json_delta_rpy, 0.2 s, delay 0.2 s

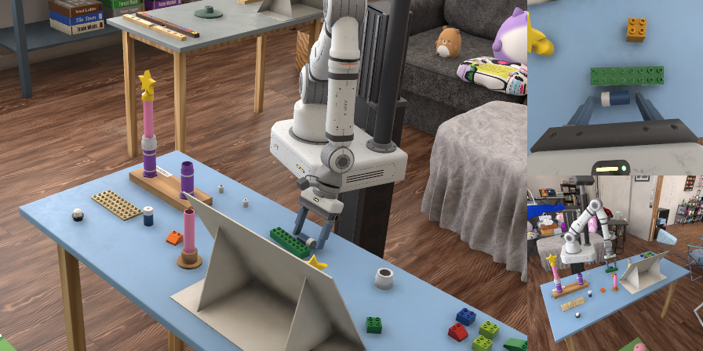R 276 361 22, 34 10 -93, 26 -97 0, 75. Camera 1112 1711 1035, -40 -79 -47, -90 44 5

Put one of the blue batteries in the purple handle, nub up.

{"arm": {"position": {"x": 0.2, "y": 0.3, "z": -1.2}, "rotation": {"roll": -0.3, "pitch": 0.1, "yaw": 0.0}, "grip": 0.42}}
